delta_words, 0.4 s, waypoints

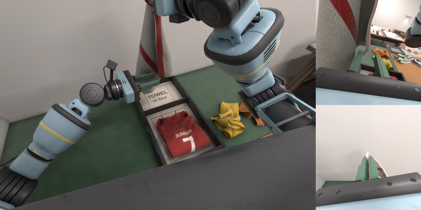R -8 122 435, -52 25 81, 84 0 54, 5. L -16 355 394, 89 8 45, 45 0 -89, 31. Base. Head -15 52. Camera 1398, 0 79 61, 100 0 0

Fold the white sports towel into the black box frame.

R right 0 tipaway 0 close 1 L right 21 away 13 tipaway 0 B500500500
